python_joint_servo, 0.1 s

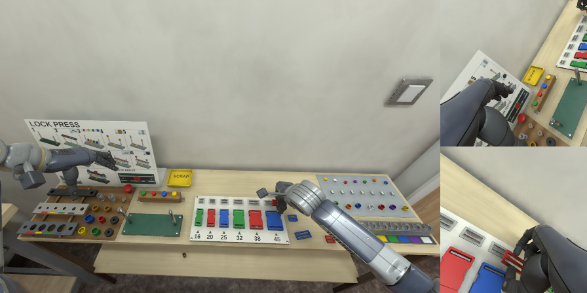R joints 63 45 -98 104 20 -72 50, 470 -191 848, -7 0 -100, 99 -8 -7, 10, tips 18 29 106, 18 64 108, 6 44 64, -10 42 58, -22 41 52. L joints 79 50 -45 107 71 -102 -25, 408 366 1045, 0 0 -100, -87 50 0, 96, tips 15 12 123, 21 -106 124, 4 -106 125, -13 -107 122, -28 -104 102. Torso joints 617. Base. Camera 115 4 1482, 71 3 -70, 5 -100 0
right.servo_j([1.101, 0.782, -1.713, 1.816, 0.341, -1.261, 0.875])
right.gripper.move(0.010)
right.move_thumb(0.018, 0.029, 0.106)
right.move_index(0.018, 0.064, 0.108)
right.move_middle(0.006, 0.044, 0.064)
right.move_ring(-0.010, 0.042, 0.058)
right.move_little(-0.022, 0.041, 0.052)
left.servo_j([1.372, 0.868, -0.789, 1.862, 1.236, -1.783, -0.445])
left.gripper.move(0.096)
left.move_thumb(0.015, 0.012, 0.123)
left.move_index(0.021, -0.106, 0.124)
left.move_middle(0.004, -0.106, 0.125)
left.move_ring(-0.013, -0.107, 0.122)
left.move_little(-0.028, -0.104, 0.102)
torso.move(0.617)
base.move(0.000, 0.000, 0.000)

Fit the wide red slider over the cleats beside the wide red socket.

right.servo_j([0.901, 0.777, -1.634, 1.743, 0.346, -1.290, 0.908])
right.gripper.move(0.000)
right.move_thumb(0.018, 0.032, 0.105)
right.move_index(0.019, 0.060, 0.106)
right.move_middle(0.006, 0.045, 0.064)
right.move_ring(-0.010, 0.041, 0.058)
right.move_little(-0.021, 0.041, 0.052)
left.servo_j([1.373, 0.868, -0.789, 1.862, 1.237, -1.783, -0.445])
